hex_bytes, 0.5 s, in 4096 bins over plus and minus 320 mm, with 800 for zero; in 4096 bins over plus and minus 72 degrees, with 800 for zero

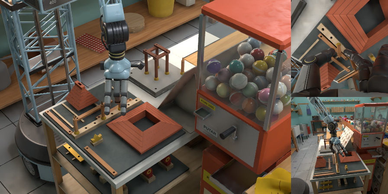R -129 1098 1417, -1 100 -5, -7 -6 -100, 25, tips 0 -25 176, 30 123 159, 0 23 178, -30 122 159. Camera 2041, -1 62 79, 100 2 0

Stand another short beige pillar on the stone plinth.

8007FF808800800800E7A8008207FF8008008008007DA8008007F7808
